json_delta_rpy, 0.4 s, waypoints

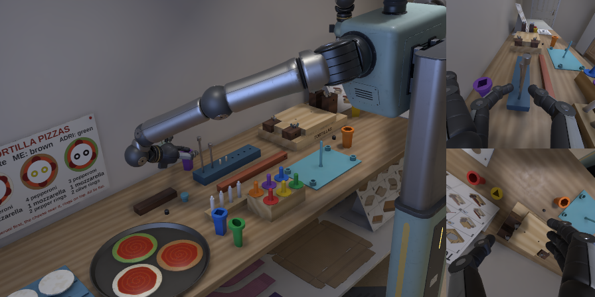R 473 -351 321, 0 -1 -100, -64 77 0, 90, tips 0 -54 145, 23 53 146, 0 53 146, -23 53 147. L 576 398 147, 5 -94 -35, -100 -5 -1, 24, tips 0 22 145, 23 -101 130, 0 -20 147, -23 -103 129. Base. Camera -667 1262 949, 68 -56 -47, -66 -75 -8

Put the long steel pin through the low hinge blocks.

{"right": {"position": {"x": -0.4, "y": -0.6, "z": -0.4}, "thumb": {"thumb_x": 0.0, "thumb_y": 0.1, "thumb_z": -0.2}, "index": {"index_x": 0.0, "index_y": 0.8, "index_z": 0.0}, "middle": {"middle_x": 0.0, "middle_y": 0.1, "middle_z": 0.2}, "ring": {"ring_x": 0.0, "ring_y": -0.3, "ring_z": -0.1}}, "left": {"position": {"x": -1.2, "y": -40.5, "z": -28.5}, "rotation": {"roll": 0.1, "pitch": 0.3, "yaw": 0.7}, "thumb": {"thumb_x": 0.0, "thumb_y": -0.1, "thumb_z": 0.1}, "index": {"index_x": 0.0, "index_y": -0.9, "index_z": -0.6}, "middle": {"middle_x": 0.0, "middle_y": 0.1, "middle_z": 0.2}, "ring": {"ring_x": 0.0, "ring_y": 0.7, "ring_z": -0.1}}, "base": {"forward": -0.1, "left": 0.0, "turn_left": 0.0}}
